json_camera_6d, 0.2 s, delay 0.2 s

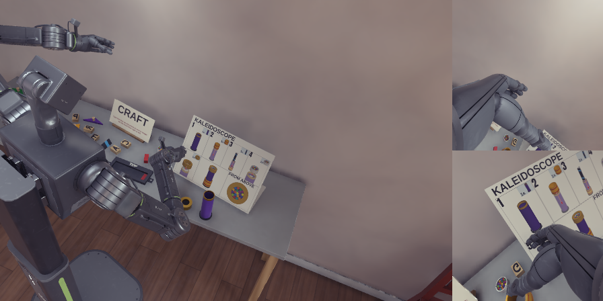R -243 -12 1633, -41 -24 88, 90 5 43, 74, tips 13 -4 104, 18 83 105, 3 83 105, -10 84 102, -24 83 88. L -422 -374 1324, 87 30 39, 18 53 -83, 81, tips 13 10 103, 18 -89 104, 3 -89 105, -11 -90 102, -24 -88 86. Base. Camera 2128, 14 -68 -72
{"right": {"position": [-0.243, -0.012, 1.633], "rotation": [0.147, -0.969, -0.199, 0.901, 0.048, 0.431], "gripper": 0.074, "thumb": [0.013, -0.004, 0.104], "index": [0.018, 0.083, 0.105], "middle": [0.003, 0.083, 0.105], "ring": [-0.010, 0.084, 0.102], "little": [-0.024, 0.083, 0.088]}, "left": {"position": [-0.422, -0.374, 1.324], "rotation": [0.457, -0.791, -0.407, 0.184, 0.532, -0.827], "gripper": 0.081, "thumb": [0.013, 0.010, 0.103], "index": [0.018, -0.089, 0.104], "middle": [0.003, -0.089, 0.105], "ring": [-0.011, -0.090, 0.102], "little": [-0.024, -0.088, 0.086]}, "base": [0.000, 0.000, 0.000]}

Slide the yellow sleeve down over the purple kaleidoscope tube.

{"right": {"position": [-0.300, 0.034, 1.693], "rotation": [-0.046, -0.973, -0.227, 0.950, -0.113, 0.291], "gripper": 0.074, "thumb": [0.013, -0.004, 0.104], "index": [0.018, 0.083, 0.105], "middle": [0.003, 0.083, 0.105], "ring": [-0.010, 0.083, 0.102], "little": [-0.024, 0.083, 0.088]}, "left": {"position": [-0.423, -0.374, 1.324], "rotation": [0.457, -0.791, -0.408, 0.184, 0.532, -0.826], "gripper": 0.081, "thumb": [0.013, 0.010, 0.103], "index": [0.018, -0.089, 0.104], "middle": [0.003, -0.089, 0.105], "ring": [-0.011, -0.090, 0.102], "little": [-0.024, -0.088, 0.086]}, "base": [0.000, 0.000, 0.000]}
